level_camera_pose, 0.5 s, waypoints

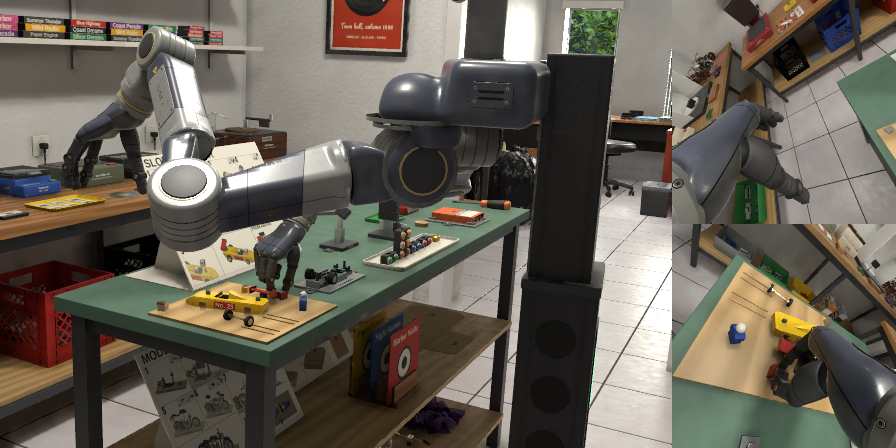R -98 478 1532, -3 100 -3, -66 -4 -75, 7, tips 15 30 124, 16 60 125, 6 44 72, -10 40 63, -21 39 57. L -353 223 1260, 0 100 0, 94 0 -34, 96, tips 15 12 123, 21 -106 124, 4 -106 125, -13 -107 122, -28 -104 102. Base. Camera 499, 1 21 98, 100 -4 0
R476619633497600497434496425007t500500500i500500500m500500500r500500500l500500500 L412556565500600500594500466096t500500500i500500500m500500500r500500500l500500500 B500500500

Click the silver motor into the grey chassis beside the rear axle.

R477613635498600497440497420000t501509498i501492498m500500494r500500496l500501497
